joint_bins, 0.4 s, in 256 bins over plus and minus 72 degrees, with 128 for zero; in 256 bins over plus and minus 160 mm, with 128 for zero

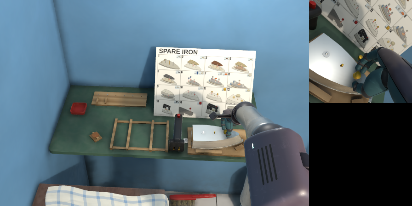R joints 17 3 -27 119 11 22 -14, 389 -273 922, -1 0 -100, 79 -62 0, 26, tips 15 26 125, 24 67 125, 6 68 125, -10 40 66, -21 39 60. Torso joints 546. Base. Camera -202 623 2014, 56 -48 -67, -66 -75 0

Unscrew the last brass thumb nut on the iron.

112 130 124 127 73 140 214 70 128 128 128 128 128 128 128 128 128 128 128 128 128 128 128 128 128 128 128
